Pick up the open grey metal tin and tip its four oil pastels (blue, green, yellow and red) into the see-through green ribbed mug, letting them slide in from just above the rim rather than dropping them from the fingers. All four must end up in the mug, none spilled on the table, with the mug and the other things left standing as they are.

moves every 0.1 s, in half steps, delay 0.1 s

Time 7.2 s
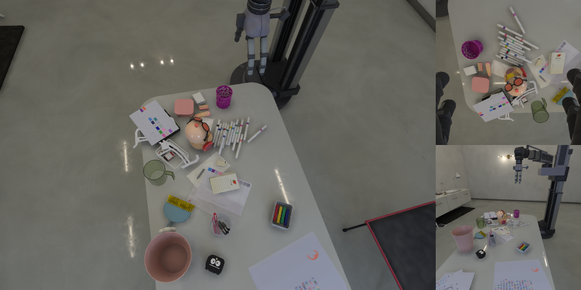C563 R529636399500600500522500403126t518426647i518574647m482574647r482426647e537575423

hold
R501500492497506501500t500506500i500494500m500494500r500506500
R504500480496514505500t500512500i500489500m500489500r500511500
R507500466493522506500t500511500i500489500m500489500r500511500
R510498454489528506500t500503500i500499500m500499500r500501500
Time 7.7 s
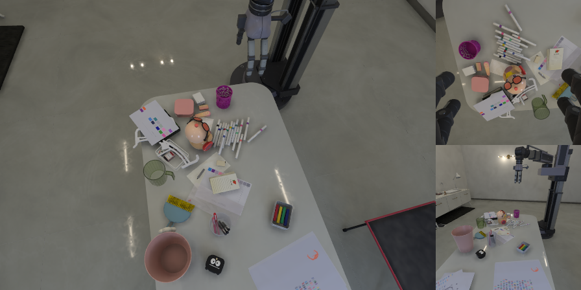C563 R530636395497600497513497401111t518437647i518564647m482564647r482436647e539575420

R511498451486532507500t500505501i500490502m500490502r500510502
R512496447486534507500t500499500i500497500m500497500r500503500
R512496447484534507500t500501499i500497499m500497499r500503499
R512496447484534507500t500499499i500503499m500503499r500497499
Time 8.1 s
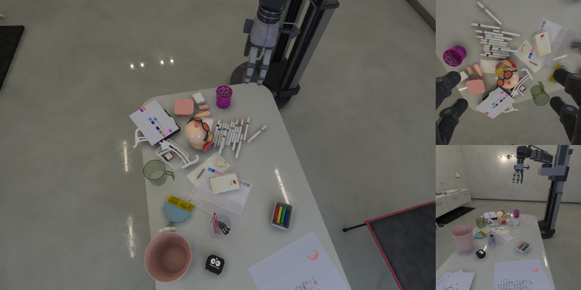C563 R532635383490599488489487401105t518438647i518559648m482559648r482441648e545575415

R514494448483534504500t500508501i500490501m500490501r500510501
R515494446481532503500t500502500i500500499m500500499r500500499
R516492448482530502500t500505501i500492501m500492501r500508501
R517490446480532501500t500497499i500505499m500505499r500495499
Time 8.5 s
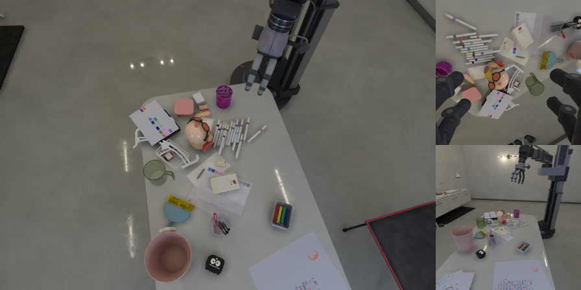C563 R535634372484596479466475410098t518442647i518556647m482556647r482444647e551575409

R517490446481532499500
R519492447481530499500
R518490445479530498500
R520488443478530496500
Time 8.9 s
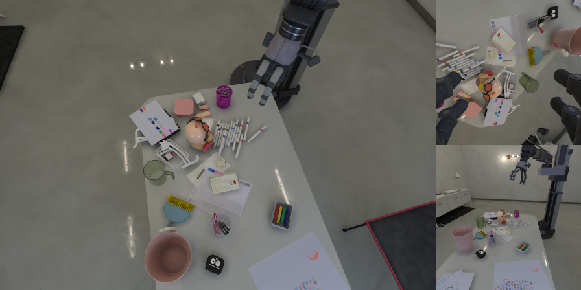C563 R538632361479593471448464423103t518440647i518559647m482559647r482441647e555575404

R521486446478530496500
R522486444476530495500
R522486444477528493500
R522484444478528491500
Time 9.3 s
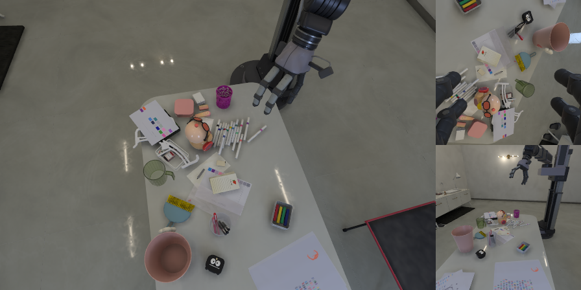C563 R543629349475589461431455443104t518440646i518559647m482559647r482441647e561575398

R524484445476526490500
R526484446474526490500
R528484446475526488500
R528482446477524487500
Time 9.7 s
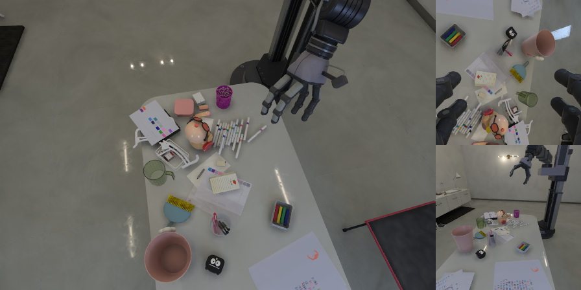C563 R548626336472583451418453467104t518440646i518559647m482559647r482441647e567575392

R528482445475524486500
R530482447475522486500
R530480447476522484500
R531478448474522483500
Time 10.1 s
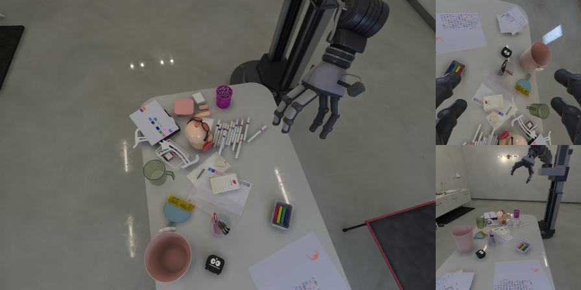C563 R555621323471576441409460493104t518440646i518559647m482559647r482441647e574575384

R534478447475520481500
R533480449475520481500
R533478449476520480500
R535478449476518480500
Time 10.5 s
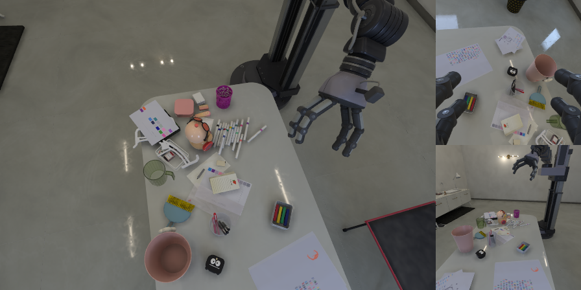C563 R562616311472568432404474514104t518440646i518559647m482559647r482441647e581575378

R538478448477516478500
R537478450475516477500
R532478457478514480500
R529482464481510482500
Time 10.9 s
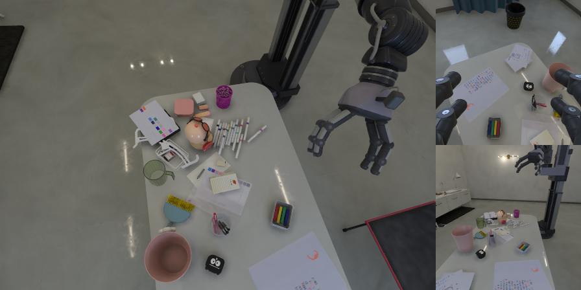C563 R570611300473560425404493529104t518440646i518559647m482559647r482441647e586574372

R518490477487506489500
hold
R501498498
R499498502
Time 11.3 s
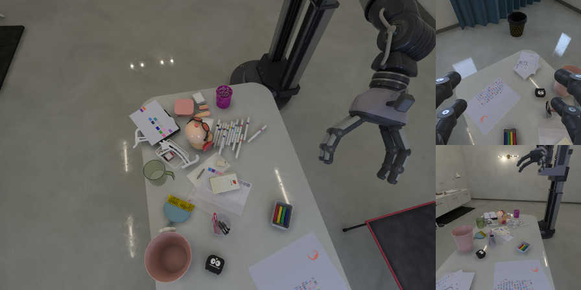C563 R573610297474557422405500531104t518440646i518559647m482559647r482441647e588575370

hold
R500500500
hold
R500504500
R500510500
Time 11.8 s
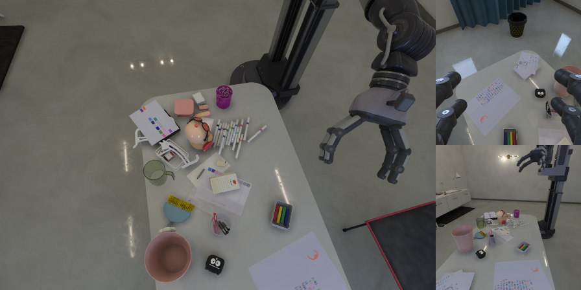C563 R573610297474557422405500531104t518440646i518559647m482559647r482441647e588575370

R500518500e498516499
R500524500e498522499
R500530500e498528499
R500536500e498534499
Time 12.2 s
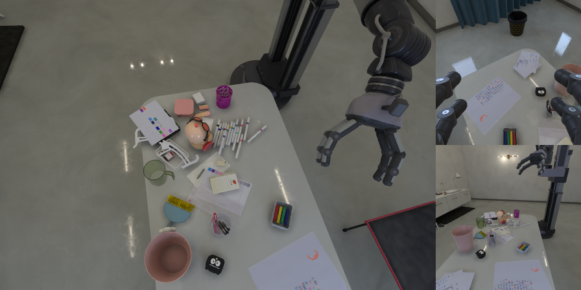C563 R573614297474557422405500531104t518440646i518559647m482559647r482441647e588578370

R500542500e498540499
R500548500e499542497
R500554500e497544497
R500556500500500500500e498544495
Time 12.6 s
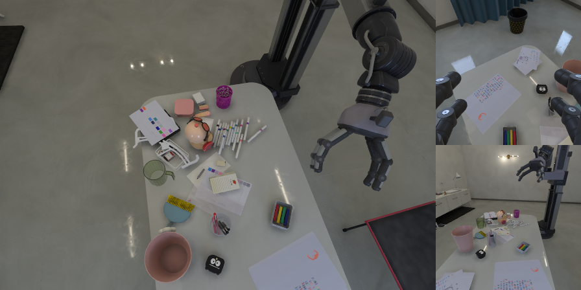C563 R573625297474558423405500531104t518440646i518559647m482559647r482441647e588589370

R500556500e498544495
R500552500e498544499
R500550500e498544499
R500550500e499542497
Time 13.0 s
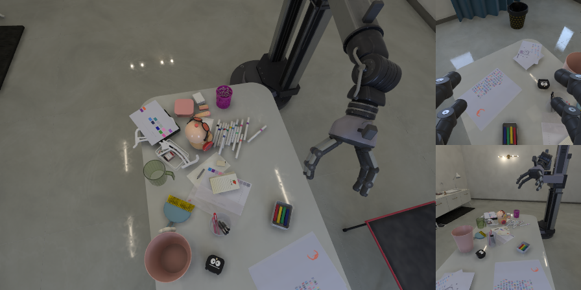C563 R573634297475559423405500531104t518440646i518559647m482559647r482441647e588597369

R500550500e498544499
R500550500e498544499
R500550500e500544500
R500550500e498544499
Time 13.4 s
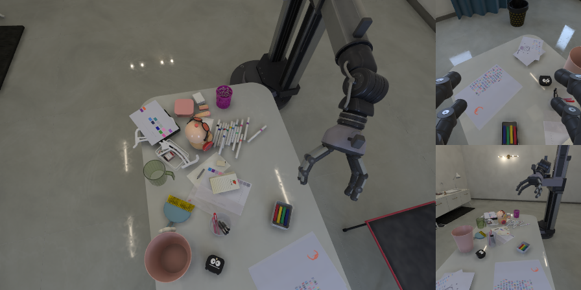C563 R573644297475559423405500531104t518440646i518559647m482559647r482441647e588607369

R500552500e499544497
R500552500e499544497
R500548500e500544500
R500550500e500544500
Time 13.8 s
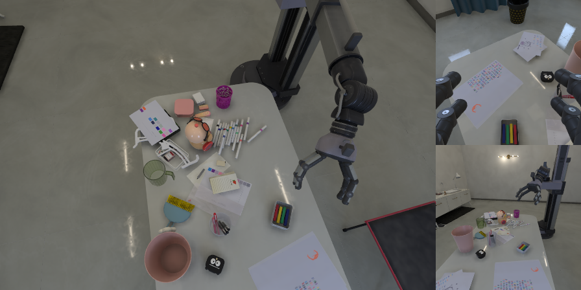C563 R573654297475559423405500531104t518440646i518559647m482559647r482441647e588617369

R500550500e500544500
R500552500e499544497
R500552500e499542497
R500548500e500544500
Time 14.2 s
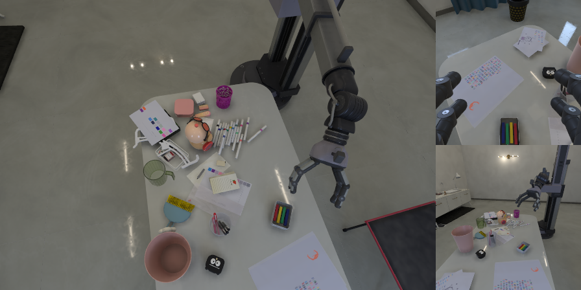C563 R573664297475559423405500531104t518440646i518559647m482559647r482441647e588627369

R500548500e500544500
R500548500e500542500
R500550500e498544499
R500554500e499544497
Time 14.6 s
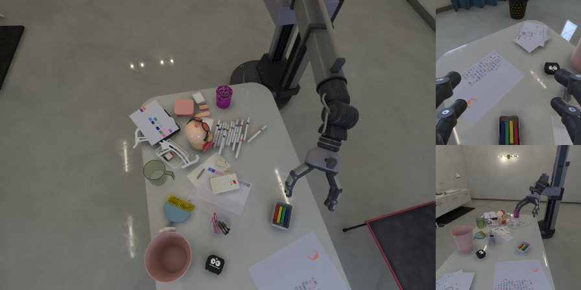C563 R573674297475559423405500531104t518440646i518559647m482559647r482441647e588637369

R500552500e499544497
R500548500e500544500
R500548500e500544500
R500550500e500544500
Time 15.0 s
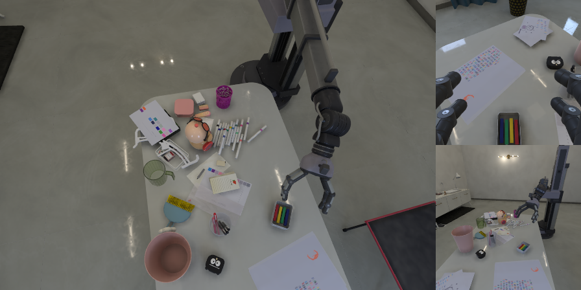C563 R573684297475559423405500531104t518440646i518559647m482559647r482441647e588647369

R500550500e500544500
R500550500e498544499
R500550500e498544499
R500552500e498544499
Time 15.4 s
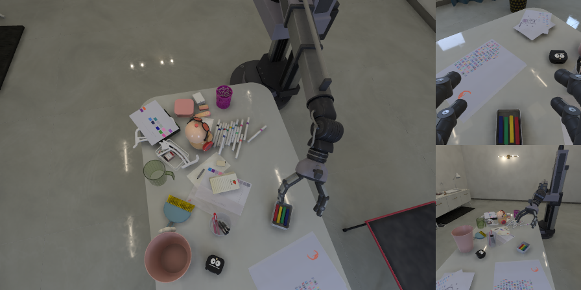C563 R573694297475559423405500531104t518440646i518559647m482559647r482441647e588657369

R500550500e500544500
R500548500e500544500
R500544500e501544503
R500536500e500542504
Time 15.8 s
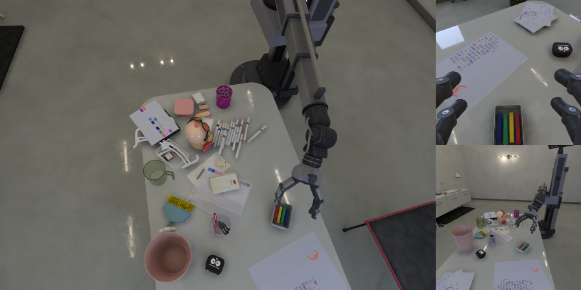C563 R573704297475558423405500531104t518440646i518559647m482559647r482441647e588667369

R500528500e501532503
R500518500e500520500
R500512500e500512500
hold
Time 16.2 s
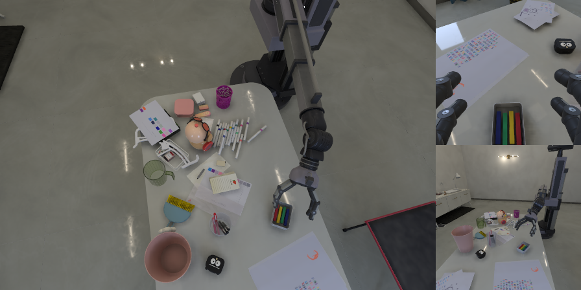C563 R573709297474557422405500531104t518440646i518559647m482559647r482441647e588674370

hold
hold
R506500502
R509500504
hold
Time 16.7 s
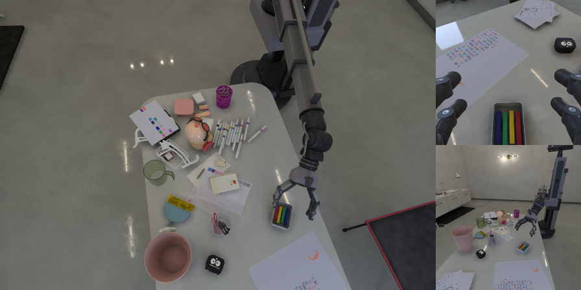C563 R573710297474557422405500531104t518440646i518559647m482559647r482441647e589675370

R502500501
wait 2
R500502500
R500508500e498508499
R500520500e497520501
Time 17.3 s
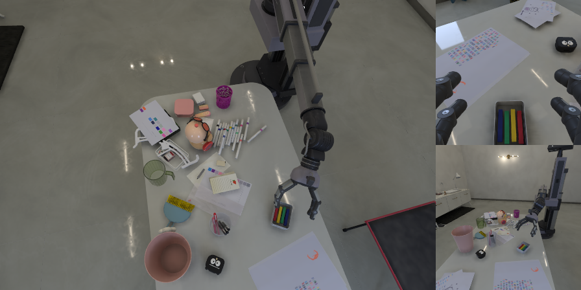C563 R574710298474557422405500531104t518440646i518559647m482559647r482441647e589675370

R500534500e498534499
R500544500e498540499
R500556500e498544495
R500556500e498544495
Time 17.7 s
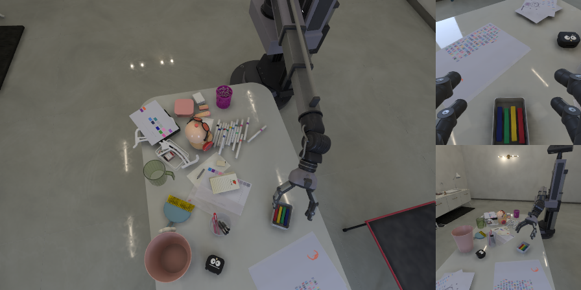C563 R574718298474558422405500531104t518440646i518559647m482559647r482441647e589684370

R501554498e497544497
R500550500e498544499
R500548500e498544499
R500550500e498544499
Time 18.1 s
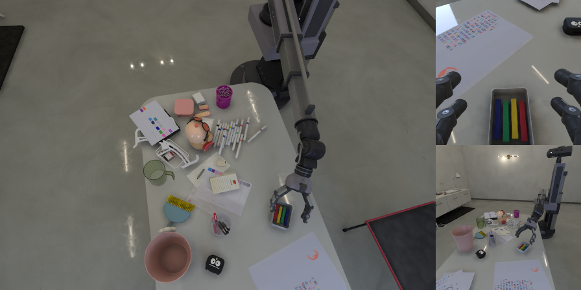C563 R574727298475559423405500531104t518440646i518559647m482559647r482441647e589691370

R500550500e498544499
R500550500e498544499
R500552500e498544499
R500548500e498544499
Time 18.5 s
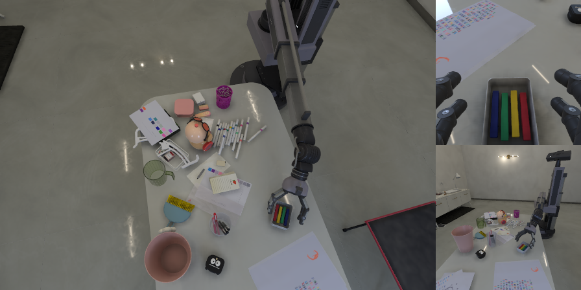C563 R574737298475559423405500531104t518440646i518559647m482559647r482441647e589701370

R500538500e500544504
R500524500e500530504
hold
hold
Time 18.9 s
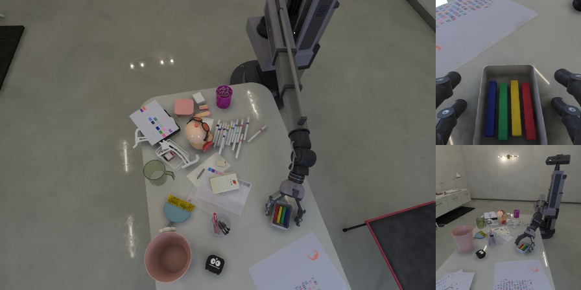C563 R574745298474557422405500531104t518440646i518559647m482559647r482441647e589710370

Rt500506500i500496500m500496500r500504500
Rt500508500i500493500m500490501r500510501
Rt500508500m500490501r500510501
Rt500507500i500494500m500490501r500510501
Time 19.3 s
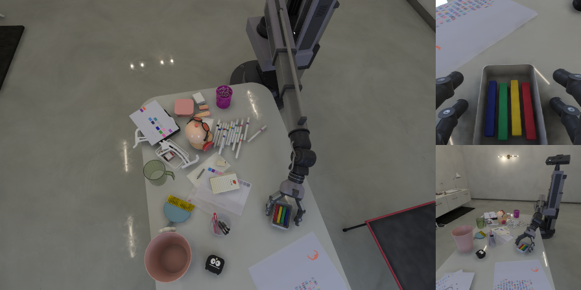C563 R574745298474557422405500531096t518444647i518556647m482556647r482444647e589710370

Rt500506500i500495500m500490501r500510501
Rm500490500r500510500
Rt500501500m500490500r500510500
Rt500499500m500490500r500510500
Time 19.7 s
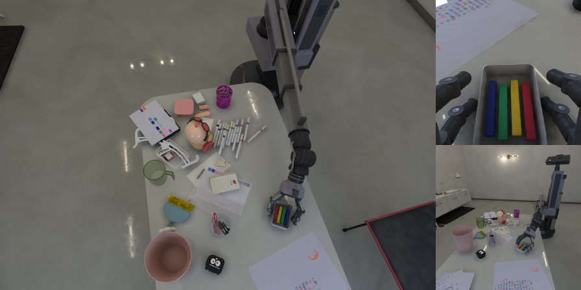C563 R574745298474557422405500531082t518452646i518550647m482544648r482456648e589710370

Rm500490499r500510499
Rm500490499r500510499
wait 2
R500496500
R500486500e498486499
R500474500e497474501
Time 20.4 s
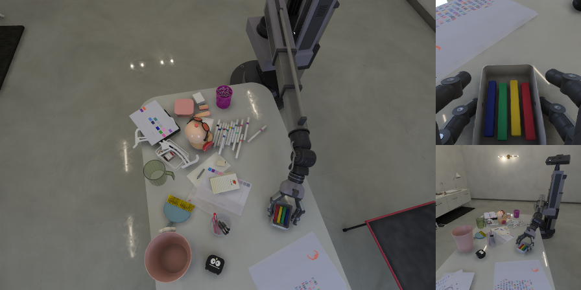C563 R574745298474557422405500531082t518451647i518549647m482540648r482460648e589710370

R500460500e499464502
R500448500e500456504
R500442500e500456506
R500444500e500456504
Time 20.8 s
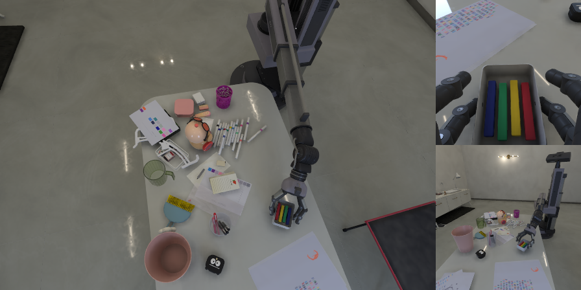C563 R574737297474557422405500531082t518451647i518549647m482540648r482460648e589702371

R500446500e499456504
R500452500e499456502
R500452500e499456502
R500452500e499458502
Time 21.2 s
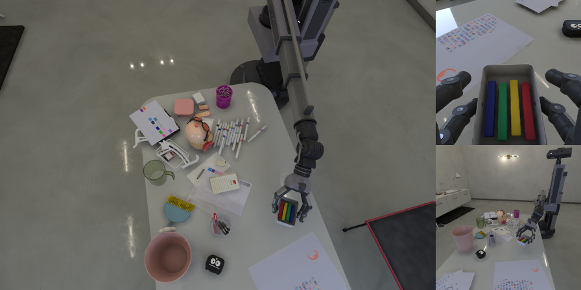C563 R574726297474556421405500531082t518451647i518549647m482540648r482460648e589692371

R500448500e499456502
R500448500e499456502
R502450501e499456502
R502458501e498456499
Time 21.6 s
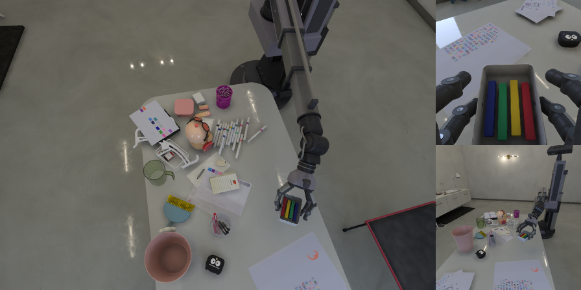C563 R574715297474556421405500531082t518451647i518549647m482540648r482460648e589680371

R500472500e497464497
R498488499
R500500500
hold
